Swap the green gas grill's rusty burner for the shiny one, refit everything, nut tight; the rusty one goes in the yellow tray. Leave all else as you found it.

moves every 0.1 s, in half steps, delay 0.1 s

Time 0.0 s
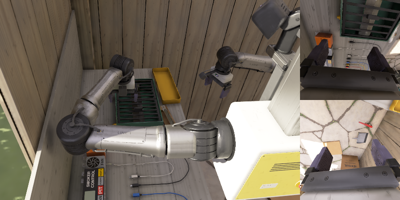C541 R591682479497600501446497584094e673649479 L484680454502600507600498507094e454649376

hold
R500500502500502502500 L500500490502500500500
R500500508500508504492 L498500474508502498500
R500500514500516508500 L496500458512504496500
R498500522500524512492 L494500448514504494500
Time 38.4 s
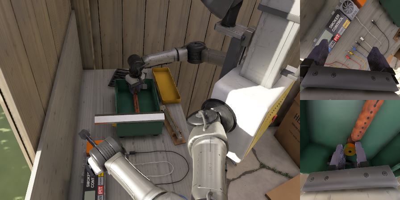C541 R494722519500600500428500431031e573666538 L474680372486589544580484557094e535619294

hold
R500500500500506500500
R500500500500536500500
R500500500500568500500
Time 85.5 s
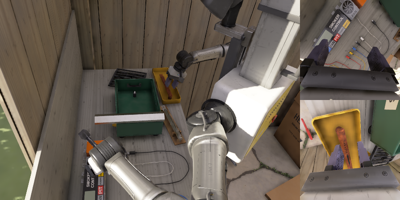C541 R544720526466593488409464479035e636671559 L474680372486589544580484557094e535619294

R505502396500496502500e464524492
R505502398502496504500
R505500398502494504500
R505500398502494502503
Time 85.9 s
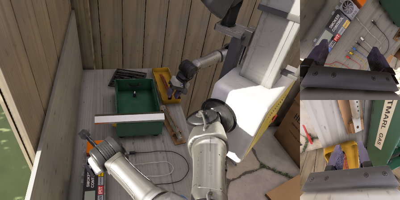C541 R546720504464592488411462476035e627677557 L474680372486589544580484557094e535619294

R505500402502496502500
R505500408502496502500
R504500430
R502500454500496500500
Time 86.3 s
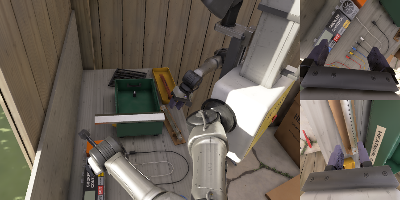C541 R547720483463592488412461472037e614685552 L474680372486589544580484557094e535619294

R502500480
hold
R500500500
hold
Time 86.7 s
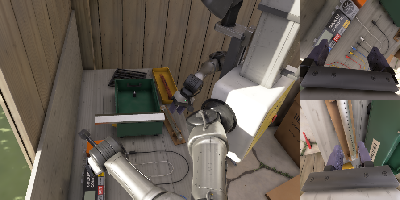C541 R547720479463592488413461471038e612686551 L474680372486589544580484557094e535619294

hold
hold
hold
R496512500
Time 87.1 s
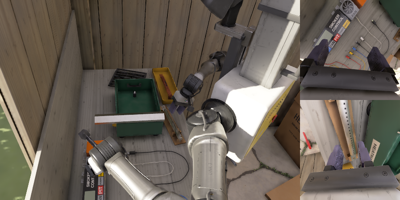C541 R547720479463592487413461471038e612686551 L474680372486589544580484557094e535619294

R490526498
R484538494
R482544494
R484542494
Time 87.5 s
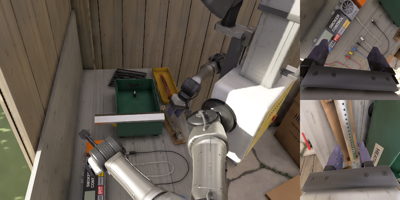C541 R544728478463592487412461471038e611690548 L474680372486589544580484557094e535619294

R486534496
R490528496
R492522498
R496512498
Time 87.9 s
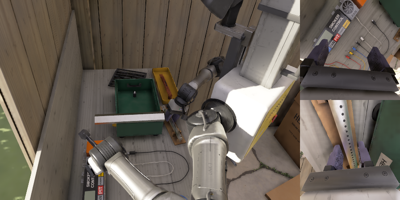C541 R542734477463592487413461471038e611693546 L474680372486589544580484557094e535619294

hold
hold
R500500502500500500462
hold
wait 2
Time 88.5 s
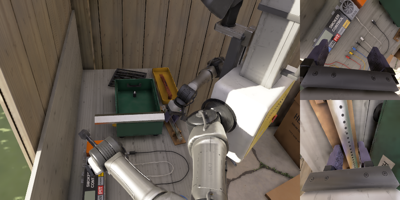C541 R542735477463592487413461471037e611693546 L474680372486589544580484557094e535619294

hold
hold
hold
hold
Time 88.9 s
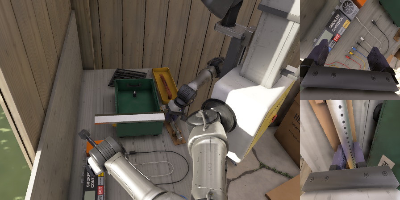C541 R541735477463592487413461471021e611693546 L474680372486589544580484557094e535619294

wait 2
R504484502
R508470506
R510456514
R510448524500502500500e508462524
R504440544500504500500
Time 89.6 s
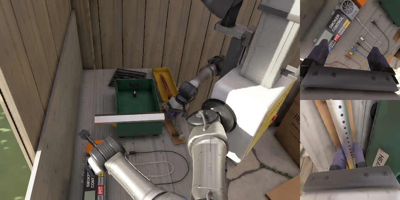C541 R543727479463592488413461471021e612688549 L474680372486589544580484557094e535619294

R496436566500506500500
R491432578500508500500
R487432580500508500500
R475436576500508500500
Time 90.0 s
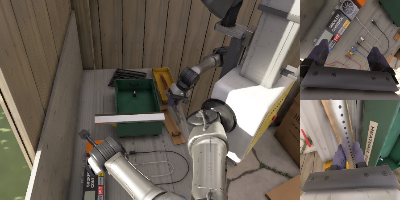C541 R542713494462592490411461475021e619675556 L474680372486589544580484557094e535619294

R458442566500508500500
R428460539500508500500
R404480511500508500500
R394494491500508500500
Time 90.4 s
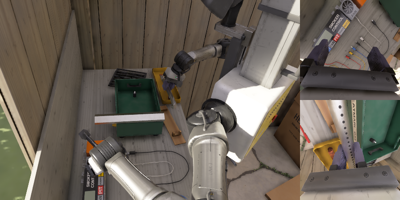C541 R530703505462592492410461481021e611669557 L475680373486589544580484557094e535619294

R394498485500508502500
R394500485500508502500
R398504485500506500500
R412526485500504500500
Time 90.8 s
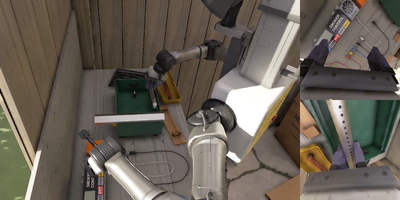C541 R507702503462592494409461486021e591669549 L475680372486589544580484557094e535619294

R434548486500504502500
R466568490
R490572492
R502558488
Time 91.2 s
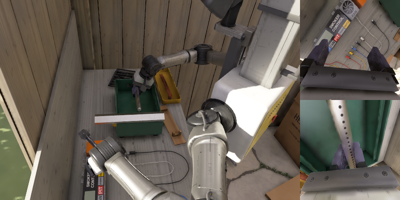C541 R496713500461592495409461488021e585675543 L474680372486589544580484557094e535619294

R504538480
R502524476
R502516476
R504508486
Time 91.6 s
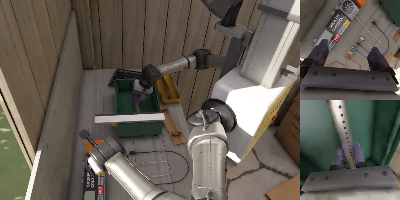C541 R496721496461592495409461488021e584679541 L474680372486589544580484557094e535619294

R502502496
hold
hold
hold
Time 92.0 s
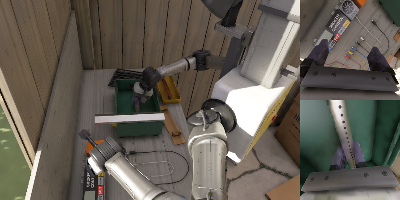C541 R496722495461592495409461488021e584680541 L474680372486589544580484557094e535619294

R500502500
R500506500
R500510500
R500510500
